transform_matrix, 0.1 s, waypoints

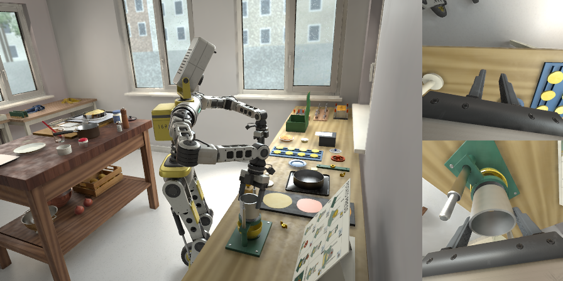R 348 -451 169, -23 -26 -94, 75 -66 0, 78. L 450 221 127, 0 0 -100, 52 86 0, 28. Base. Camera 315 -1454 807, -10 93 -35, 99 8 -6
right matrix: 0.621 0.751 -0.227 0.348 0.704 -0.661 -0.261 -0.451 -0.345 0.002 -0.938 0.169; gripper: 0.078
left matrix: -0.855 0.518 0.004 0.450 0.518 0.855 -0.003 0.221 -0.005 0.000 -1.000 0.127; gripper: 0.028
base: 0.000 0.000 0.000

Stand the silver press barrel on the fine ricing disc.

right matrix: 0.620 0.751 -0.227 0.348 0.704 -0.660 -0.261 -0.451 -0.345 0.002 -0.938 0.167; gripper: 0.068
left matrix: -0.856 0.517 0.004 0.451 0.517 0.856 -0.001 0.221 -0.004 0.001 -1.000 0.127
